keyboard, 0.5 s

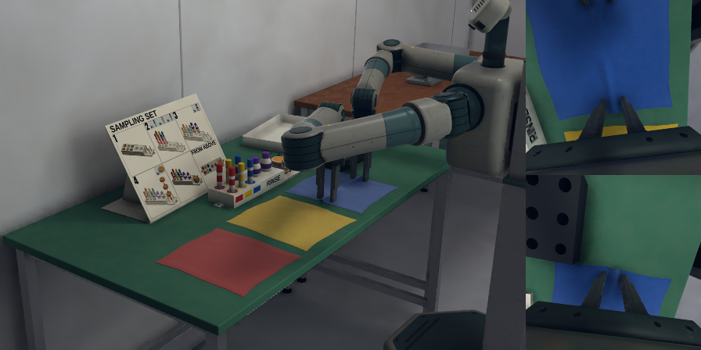R 321 886 2255, 0 100 0, 81 0 -58, 34. L 201 886 2089, 0 100 0, 81 0 -58, 35. Base. Camera 899, 0 36 93, 100 -1 0

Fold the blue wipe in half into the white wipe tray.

R> f1 w1 x10 L> x10
